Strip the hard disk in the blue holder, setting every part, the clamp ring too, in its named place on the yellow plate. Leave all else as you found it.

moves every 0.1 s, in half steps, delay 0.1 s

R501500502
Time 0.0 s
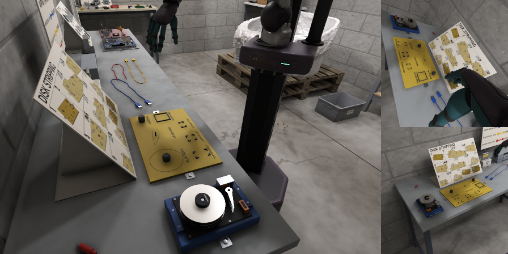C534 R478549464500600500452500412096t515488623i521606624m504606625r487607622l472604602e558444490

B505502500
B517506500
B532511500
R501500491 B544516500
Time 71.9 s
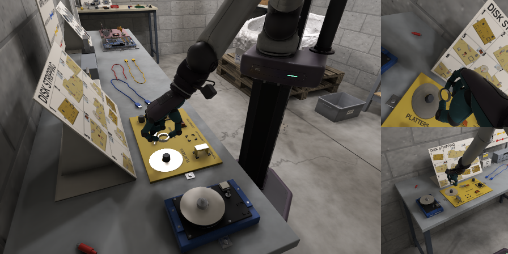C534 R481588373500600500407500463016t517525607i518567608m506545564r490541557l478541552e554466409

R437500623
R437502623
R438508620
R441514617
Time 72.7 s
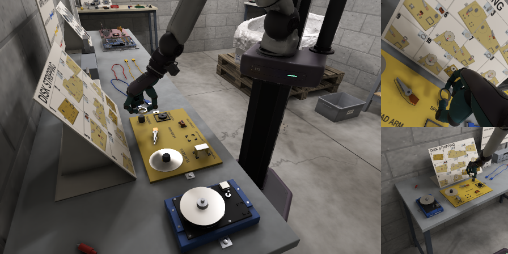C534 R459592416500600500407500463016t517525607i518567608m506545564r490541557l478541552e524463440

R492534521
R498520510
hold
hold
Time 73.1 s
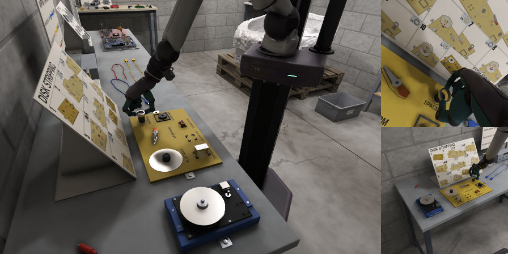C534 R456599421500600500407500463016t517525607i518567608m506545564r490541557l478541552e519468442

hold
hold
hold
R504498500
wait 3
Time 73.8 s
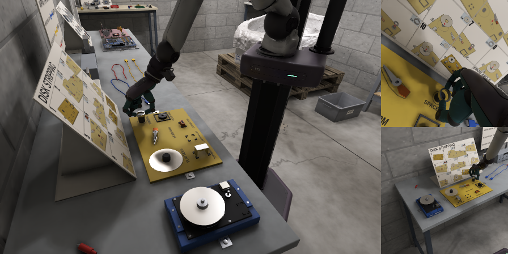C534 R456599421500600500407500463016t517525607i518567608m506545564r490541557l478541552e519468442

hold
R503500501
R503502501
R503506501
R503508501
R503508501
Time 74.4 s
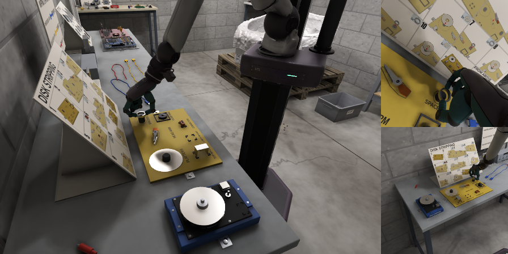C534 R456599421500600500407500463016t517525607i518567608m506545564r490541557l478541552e519468442

R503508501
R503508501
R501510502
R501512502
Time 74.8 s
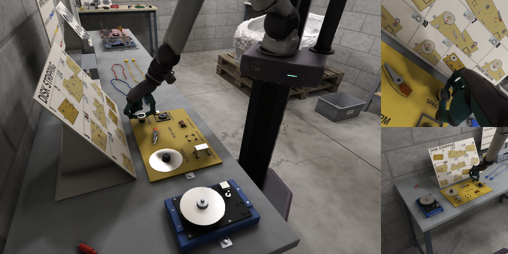C534 R457601421500600500407500463016t517525607i518567608m506545564r490541557l478541552e518469441

R501514502
R503514501
R503512501
R503510501
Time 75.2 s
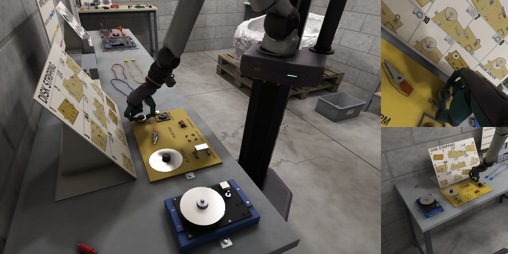C534 R457603421500600500407500463016t517525607i518567608m506545564r490541557l478541552e516471440

R500508500
hold
R500504500
hold
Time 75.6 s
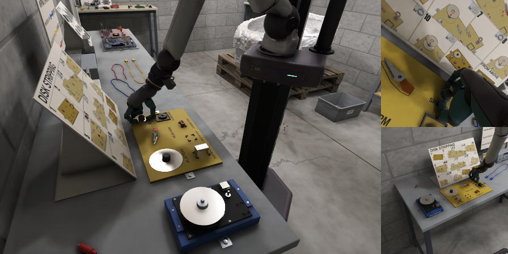C534 R457605421500600500407500463016t517525607i518567608m506545564r490541557l478541552e516473439

R503500501
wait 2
Rt499501500i500497499
Rt500501500i500499500
Rt500498500i500502500
Rt500496500i500504500
Rt499493500i499507500m500500502r500500501l500499501
Rt499493500i499507500m500499505r500498503l501498503
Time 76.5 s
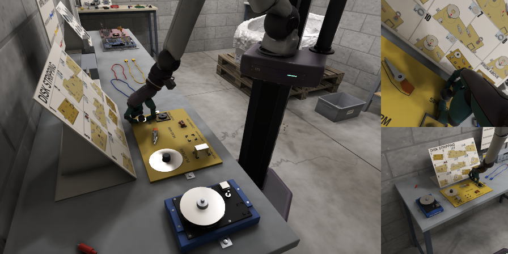C534 R457605421500600500407500463018t517523607i517569607m506545564r490541557l478541552e515473439

Ri499506500m500499507r500499506l500499502
Rt500497500i499504500m500498505l501498503
R503498501t500501500i499500500m500499505r500500504l501498503
R503488501m500499506
